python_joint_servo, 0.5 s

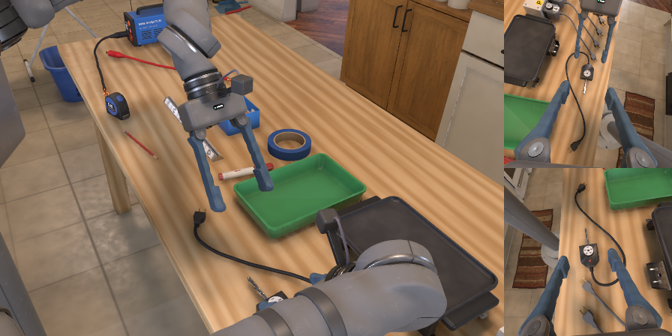R joints 68 21 -66 56 -114 116 -132, 578 -72 99, -38 52 -77, 81 59 0, 82. L joints 110 44 -115 127 -119 49 26, 489 48 205, 35 -47 -81, -80 -60 0, 76. Camera 530 -527 688, -3 80 -60, 100 4 0
right.servo_j([1.194, 0.368, -1.160, 0.982, -1.988, 2.022, -2.308])
right.gripper.move(0.082)
left.servo_j([1.928, 0.761, -2.010, 2.213, -2.080, 0.848, 0.446])
left.gripper.move(0.076)

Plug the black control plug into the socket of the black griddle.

right.servo_j([1.097, 0.329, -1.133, 0.958, -2.027, 1.944, -2.305])
